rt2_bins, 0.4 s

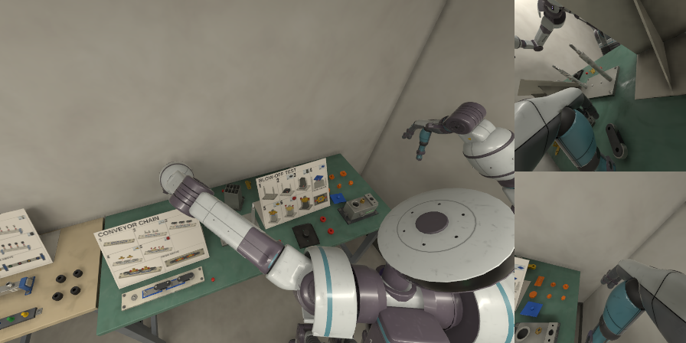R 667 -276 1340, 0 0 -100, 100 0 0, 119, tips 21 -14 152, 30 130 154, 6 130 155. L 599 711 916, 23 -10 -97, 42 91 0, 61, tips 21 -3 153, 22 -113 155, 8 -54 92. Base. Camera -167 371 2012, 68 3 -73, 6 -100 1

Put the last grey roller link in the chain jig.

0 128 128 128 128 128 128 0 128 128 128 128 128 128 128 128 128 124 134 113 128 128 128 124 128 128 128 128 128 128 128 128 128 128 128 128
